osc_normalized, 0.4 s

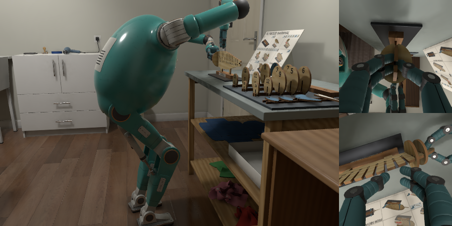R 510 48 986, 7 15 -99, 44 88 16, 18, tips 0 -19 146, 12 16 147, -12 16 146. L 531 160 905, -20 -86 -47, 97 -23 1, 0, tips 0 9 145, 12 -8 146, -12 -8 146. Base. Camera -441 -1494 1017, 35 90 -24, 93 -37 -1

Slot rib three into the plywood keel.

[-0.084, -0.573, -0.038, -0.007, 0.017, -0.354, 0.74, 0.000, 0.000, 0.000, 0.000, 0.000, 0.000, 0.000, 0.000, 0.000, 0.000, 0.000, 0.000, 0.000, 0.000, 0.000, 1.00, 0.000, 0.000, 0.000, 0.000, 0.000, 0.000, 0.000, 0.000, 0.000, 0.000, 0.000, 0.000]
